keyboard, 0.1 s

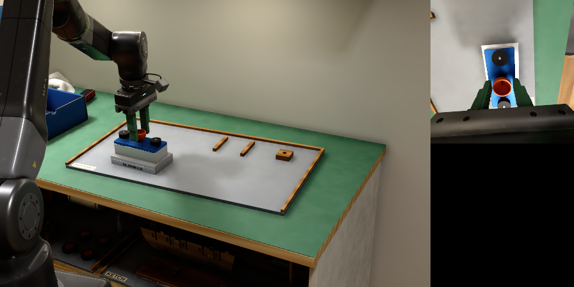R -216 624 1334, 0 100 0, -49 0 -87, 38. Camera 720, -2 44 90, 100 4 0

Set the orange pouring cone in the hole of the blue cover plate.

> z8
